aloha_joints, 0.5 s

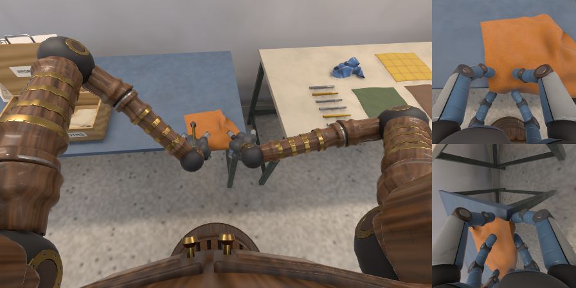R joints 49 72 -132 128 5 -79 -30, 580 -154 9, 67 -1 -74, -52 71 -47, 59, tips 0 -40 178, 37 0 178, 0 38 178, -39 0 177. L joints 14 90 -142 123 -160 77 95, 580 54 8, 66 -1 -75, 52 -71 47, 57, tips 0 38 179, 41 0 179, 0 -39 178, -39 0 178. Torso joints 365. Base. Camera 105 -6 793, 51 -3 -86, -7 -100 0
[0.237, 1.577, -2.480, 2.154, -2.796, 1.344, 1.654, 0.29, 0.000, 0.038, 0.179, 0.041, 0.000, 0.179, 0.000, -0.039, 0.178, -0.039, 0.000, 0.178, 0.853, 1.255, -2.307, 2.230, 0.085, -1.381, -0.524, 0.30, 0.000, -0.040, 0.178, 0.037, 0.000, 0.178, 0.000, 0.038, 0.178, -0.039, 0.000, 0.177, 0.365, 0.000, 0.000, 0.000]

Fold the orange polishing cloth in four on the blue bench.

[0.234, 1.591, -2.485, 2.173, -2.792, 1.350, 1.668, 0.22, 0.000, 0.030, 0.179, 0.032, 0.000, 0.179, 0.000, -0.033, 0.178, -0.033, 0.000, 0.178, 0.867, 1.267, -2.311, 2.254, 0.086, -1.386, -0.525, 0.26, 0.000, -0.036, 0.179, 0.033, 0.000, 0.179, 0.000, 0.033, 0.179, -0.035, 0.000, 0.179, 0.364, 0.000, 0.000, 0.000]
